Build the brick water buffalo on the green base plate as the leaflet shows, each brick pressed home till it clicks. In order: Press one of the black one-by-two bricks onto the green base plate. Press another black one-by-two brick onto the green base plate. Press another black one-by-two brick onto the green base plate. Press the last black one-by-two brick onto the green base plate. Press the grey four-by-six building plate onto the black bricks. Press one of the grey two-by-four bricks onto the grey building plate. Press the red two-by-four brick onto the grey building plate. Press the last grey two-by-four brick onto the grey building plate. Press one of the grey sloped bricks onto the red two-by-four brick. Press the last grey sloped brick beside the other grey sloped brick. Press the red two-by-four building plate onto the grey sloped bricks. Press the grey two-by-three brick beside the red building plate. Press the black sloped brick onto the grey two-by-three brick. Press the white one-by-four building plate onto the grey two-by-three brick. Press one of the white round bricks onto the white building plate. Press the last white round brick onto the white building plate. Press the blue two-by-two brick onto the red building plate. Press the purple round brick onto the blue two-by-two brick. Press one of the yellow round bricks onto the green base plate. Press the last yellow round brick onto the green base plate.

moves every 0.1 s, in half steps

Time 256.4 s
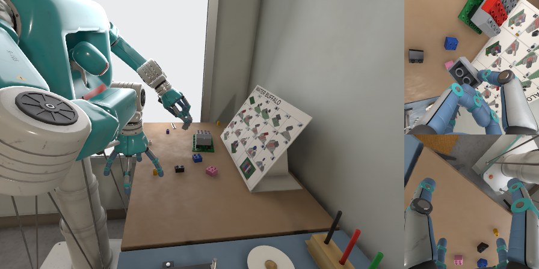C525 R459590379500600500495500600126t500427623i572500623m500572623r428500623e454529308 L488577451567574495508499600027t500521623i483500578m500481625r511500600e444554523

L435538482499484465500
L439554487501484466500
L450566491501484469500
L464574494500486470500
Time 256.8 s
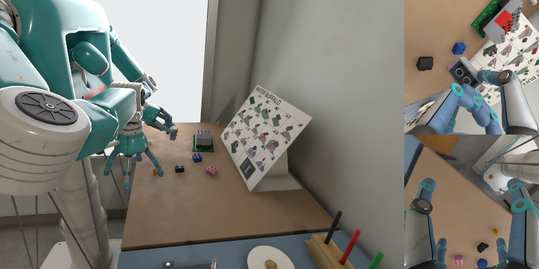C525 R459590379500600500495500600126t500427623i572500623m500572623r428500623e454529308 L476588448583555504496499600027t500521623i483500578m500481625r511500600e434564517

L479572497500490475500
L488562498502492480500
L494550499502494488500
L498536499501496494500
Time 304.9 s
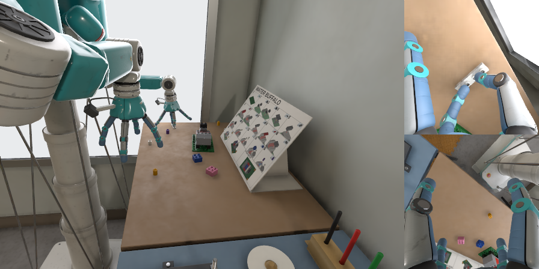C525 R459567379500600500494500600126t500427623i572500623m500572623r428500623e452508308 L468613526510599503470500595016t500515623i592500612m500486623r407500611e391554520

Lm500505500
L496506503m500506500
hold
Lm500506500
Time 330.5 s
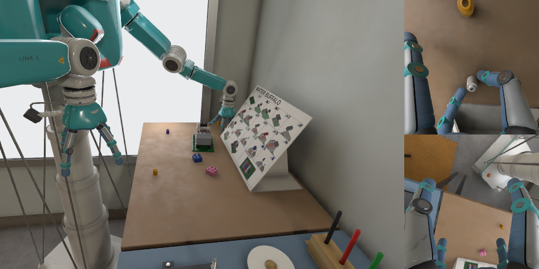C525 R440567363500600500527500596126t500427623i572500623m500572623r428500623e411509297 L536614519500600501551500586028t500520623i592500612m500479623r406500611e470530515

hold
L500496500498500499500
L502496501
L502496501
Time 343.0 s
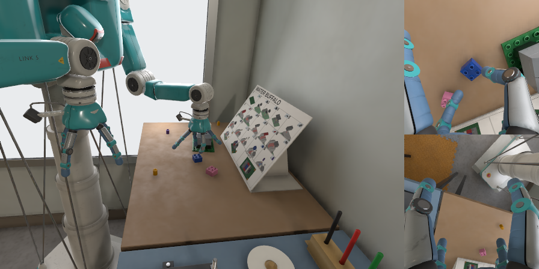C525 R440567363500600500527500596126t500427623i572500623m500572623r428500623e411509297 L502604446500600500465500594044t500528623i596500608m500472623r408500612e440551483

L496536503501502498500
L496540503
L497536501
L497526501
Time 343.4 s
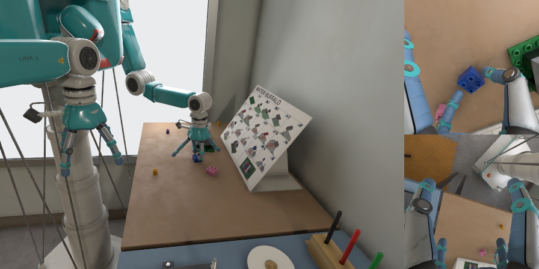C525 R440567363500600500527500596126t500427623i572500623m500572623r428500623e411509297 L501612446500600500466500594044t500528623i596500608m500472623r408500612e439552483

L498516499
hold
hold
hold
Lt500495500m500505500
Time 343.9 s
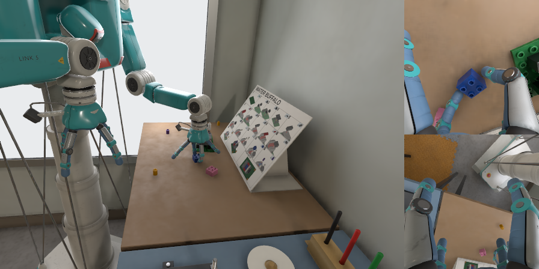C525 R440567363500600500527500596126t500427623i572500623m500572623r428500623e411509297 L501614446500600500466500594044t500528623i596500608m500472623r408500612e440551483

L499498502
Lt500495500
Lt500495500m500505500
Lt500495500m500505500
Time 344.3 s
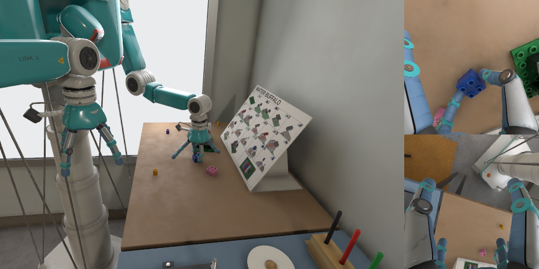C525 R440567363500600500527500596126t500427623i572500623m500572623r428500623e411509297 L501614446500600500466500594033t500522623i596500608m500477623r408500612e440551483

Lt500495500m500505500
Lt500498499m500502499
Lt500487493i498500502m500519491r497500498
Lt500476485i496500504m500533478r499500500
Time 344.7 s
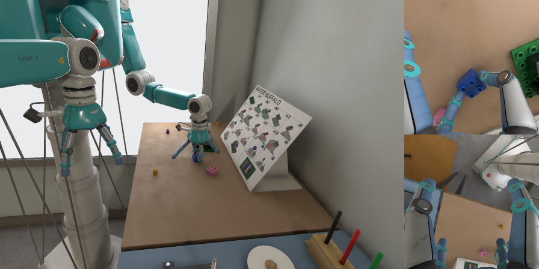C525 R440567363500600500527500596126t500427623i572500623m500572623r428500623e411509297 L501614446500600500466500594027t500519623i596500609m500479623r407500611e440552483

Lt500470478i495500504m500541466r503500502
L498484499500502500500i495500504r506500505
L498462499500508500500t500471480i495500504r506500504
L499442502500522500500t500472481i495500504r503500502
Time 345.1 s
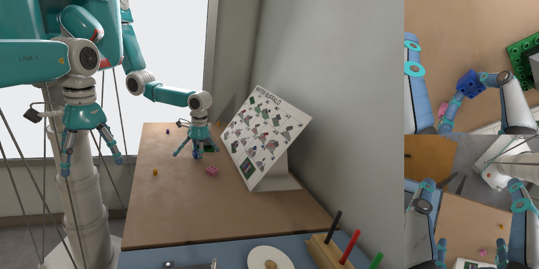C525 R440567363500600500527500596126t500427623i572500623m500572623r428500623e411509297 L501610446500600500468500595025t500518622i590500613m500480622r413500616e439552484

L500430504500540500500i494500504r502500501
L500428509500554500500i494500504r504500502
L500434512500560500500
L503444520500560500500i495500503r505500503
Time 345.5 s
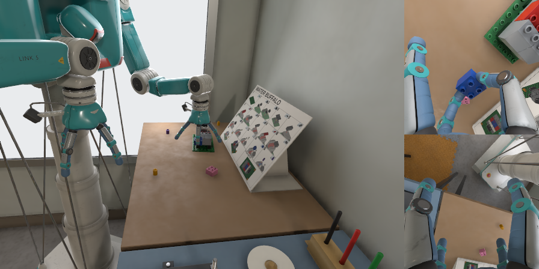C525 R440567363500600500527500596126t500427623i572500623m500572623r428500623e411509297 L501594448501600500510500599025t500518622i584500618m500480622r418500619e443551490

L505456528500560500500r505500503e520494538
L505466537500560500500e518492542
L504474541500560500500
R497498501 L507480545500560500500i498500501
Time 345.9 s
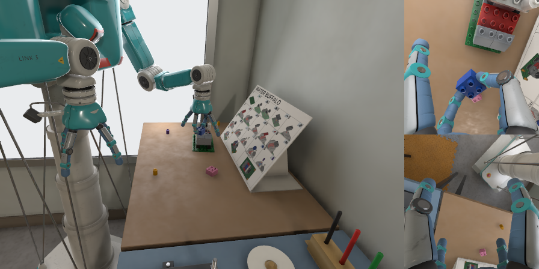C525 R440567363500600500527500596126t500427623i572500623m500572623r428500623e411508297 L503588455500600500548500588025t500518622i581500620m500480622r422500621e447549500

L507482545500558500500
L507480545500558500500
L509480546500560500500
L509480549501560498500
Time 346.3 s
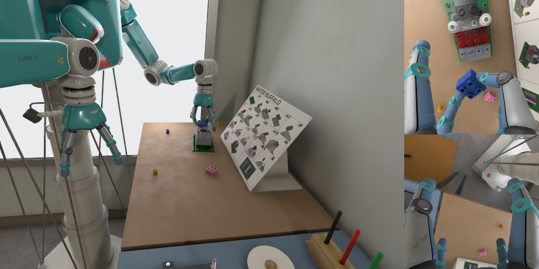C525 R440567363500600500527500596126t500427623i572500623m500572623r428500623e411508297 L505584466500600500585500553025t500518622i579500620m500480622r422500621e451545512

L507478552501560498500e511478554
L507484554500558500500e507478552
L508496555500554500500i498500501m500541466e505476553
L508510543500544500500e500482541
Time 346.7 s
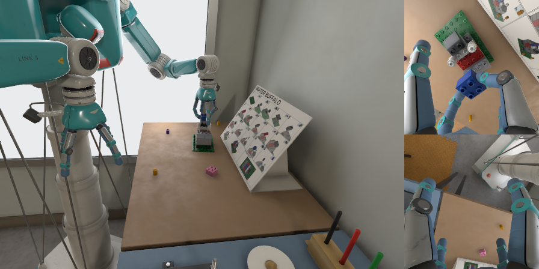C525 R440567363500600500527500596126t500427623i572500623m500572623r428500623e411509297 L507583478500600500599500514025t500518622i579500621m500480622r422500621e453540524

L502524524500530500500
L501526507500516500500
L500512500500506500500
hold
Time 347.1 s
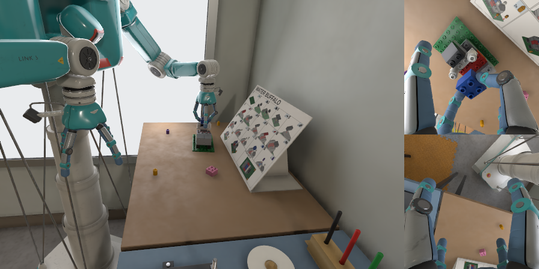C525 R440567363500600500527500596126t500427623i572500623m500572623r428500623e411509297 L507587480500600500600500503025t500518622i578500621m500480622r422500621e453539527

L498496499501500498500
hold
L499498502
L499498502t500473482i512500492r488500492
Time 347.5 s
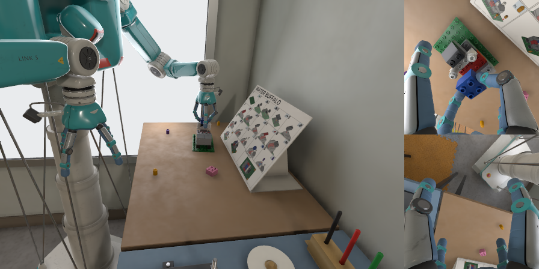C525 R440567363500600500527500596126t500427623i572500623m500572623r428500623e411509297 L507587480500600500600500503025t500518622i578500621m500480622r422500621e453539527

Li514500491r486500491
Li514500490r486500490
Li513500490r488500490
hold
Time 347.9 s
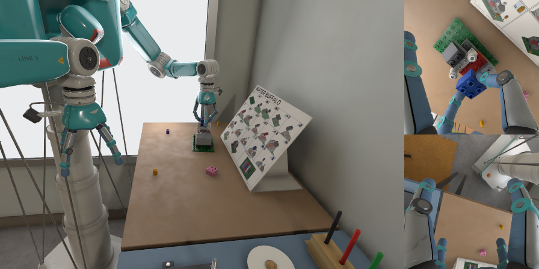C525 R440567363500600500527500596126t500427623i572500623m500572623r428500623e411509297 L507587480500600500600500503025t500518622i595500609m500480622r406500610e453539527

hold
hold
hold
hold
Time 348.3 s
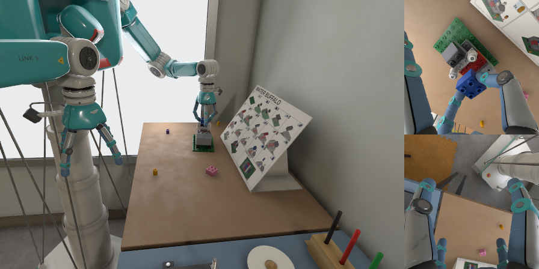C525 R440567363500600500527500596126t500427623i572500623m500572623r428500623e411509297 L507587480500600500600500503025t500518622i598500606m500480622r402500607e453539527

hold
L500506500499500502500
L501516498
L501520498501500503500
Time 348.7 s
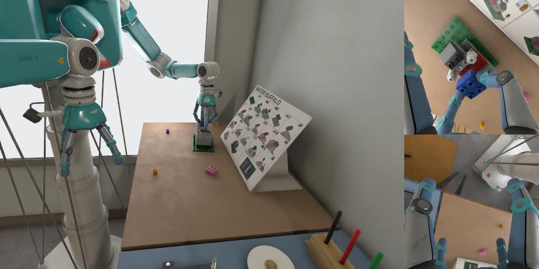C525 R440567363500600500527500596126t500427623i572500623m500572623r428500623e411509297 L507589479500600500600500503025t500518622i599500606m500480622r402500607e453539527

L501520498500500504500
L501518498
L501518498501500503500
L500518500
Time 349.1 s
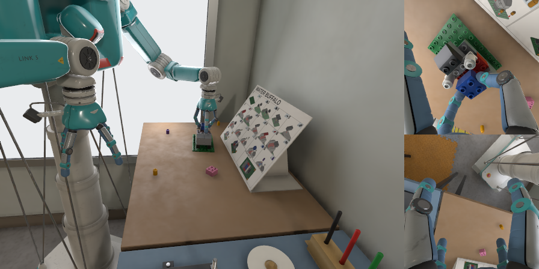C525 R440567363500600500527500596126t500427623i572500623m500572623r428500623e411509297 L508594479496600500600504503025t500518622i599500606m500480622r402500607e454540525

L499514502
L498508503
L498502503
L498502503
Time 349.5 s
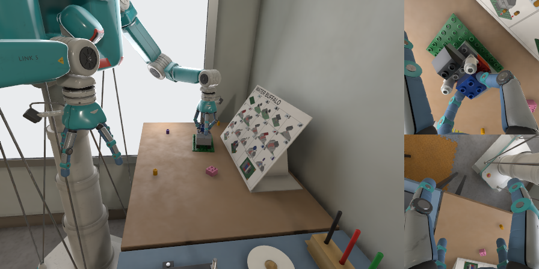C525 R440567363500600500527500596126t500427623i572500623m500572623r428500623e411509297 L508596480497600500600503503025t500518622i599500606m500480622r402500607e453540525

L499504502
L499510502
L498514499
L498510499
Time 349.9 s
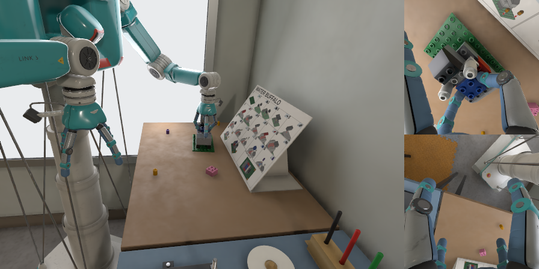C525 R440567363500600500527500596126t500427623i572500623m500572623r428500623e411509297 L508599480497600500600503503025t500518622i599500606m500480622r402500607e453541524

L497504501
L500500500
L500500500
L500504500
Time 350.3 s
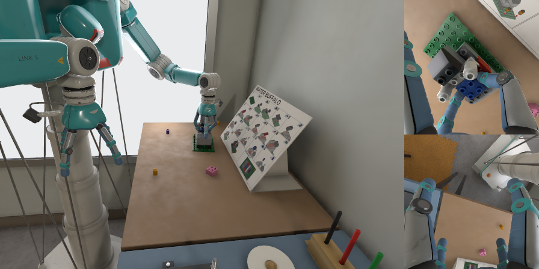C525 R440567363500600500527500596126t500427623i572500623m500572623r428500623e411509297 L508599480497600500600503503025t500518622i599500606m500480622r402500607e453541524

L498508499
L498512499
L497516501
hold
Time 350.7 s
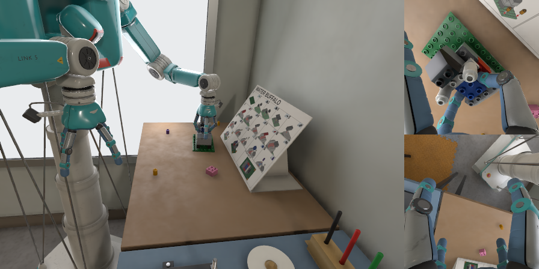C525 R440567363500600500527500596126t500427623i572500623m500572623r428500623e411509297 L508600480497600500600503503025t500517622i599500606m500480622r402500607e453541524

L498510499
L498504499
L498498499
L498498499
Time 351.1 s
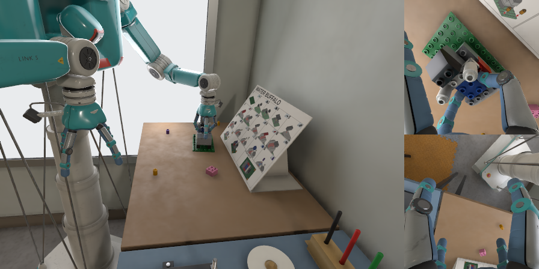C525 R440567363500600500527500596126t500427623i572500623m500572623r428500623e411509297 L508600480497600500600503503025t500518622i599500606m500480622r402500607e453541524

hold
hold
Lt500485493m500524487
Lt500499500m500501500
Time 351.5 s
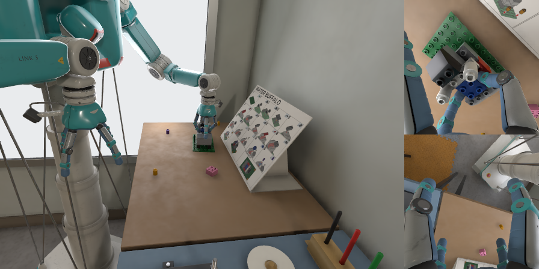C525 R440567363500600500527500596126t500427623i572500623m500572623r428500623e411509297 L508600479497600500600503503026t500518622i599500606m500480622r402500607e453541524

Lt500501500m500499500
Lt500502500m500498500
Lt500503499m500497499
Lt500503500
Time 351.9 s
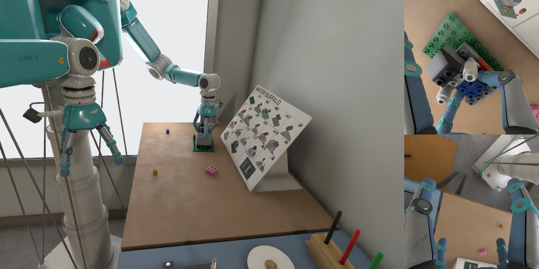C525 R440567363500600500527500596126t500427623i572500623m500572623r428500623e411509297 L508600479497600500600503503030t500520622i599500606m500477623r402500607e453541524

L499498502t500504500m500498500
hold
L499486502t500504501
L502466501e501498503
